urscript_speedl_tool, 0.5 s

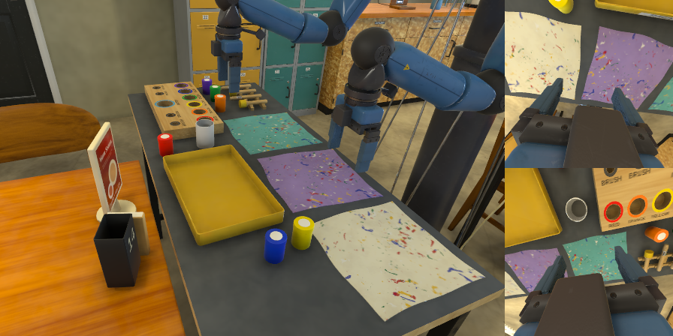R -54 321 944, 0 100 0, -37 0 93, 94. L 226 363 631, 0 100 0, -37 0 93, 94. Base. Camera 509, 3 54 84, 100 -5 0

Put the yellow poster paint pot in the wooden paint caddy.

speedl(in_tool([0.000, 0.000, 0.000, 0.00, 0.00, 0.00]), a=5) # right
rq_move(0) # right
speedl(in_tool([0.000, 0.000, 0.000, 0.00, 0.00, 0.00]), a=5) # left
rq_move(0) # left
set_base([0.109, 0.083, 0.048])
